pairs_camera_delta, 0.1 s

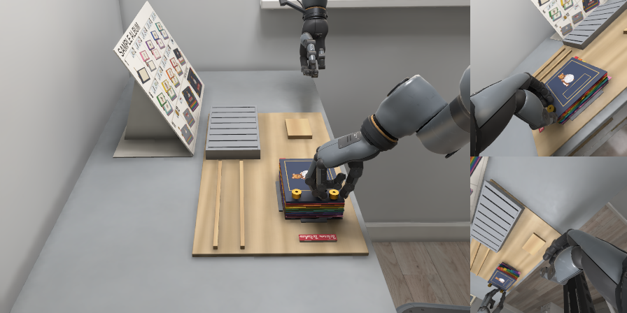R 195 -232 1187, -1 73 -68, 2 68 73, 15, tips 17 31 124, 25 63 125, 6 62 125, -13 40 66. L 183 62 866, 2 84 54, 99 8 -15, 21, tips 17 -28 124, 25 -66 124, 6 -65 124, -13 -40 67. Base. Camera 582, -1 -85 -53

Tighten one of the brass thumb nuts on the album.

R: position x=+0 y=+0 z=+1 rotation rx=-0.1 ry=+0.0 rz=+0.0 grip=+1 thumb thumb_x=+0 thumb_y=+0 thumb_z=+0 index index_x=+0 index_y=+0 index_z=+0 middle middle_x=+0 middle_y=+0 middle_z=+0 ring ring_x=+0 ring_y=+0 ring_z=+0 | L: position x=+1 y=-1 z=+1 rotation rx=-0.9 ry=-22.5 rz=-14.0 grip=-2 thumb thumb_x=+0 thumb_y=-3 thumb_z=-1 index index_x=+0 index_y=+0 index_z=+0 middle middle_x=+0 middle_y=+1 middle_z=+0 ring ring_x=+0 ring_y=+0 ring_z=+0 | base forward=+0 left=+0 turn_left=+0.0
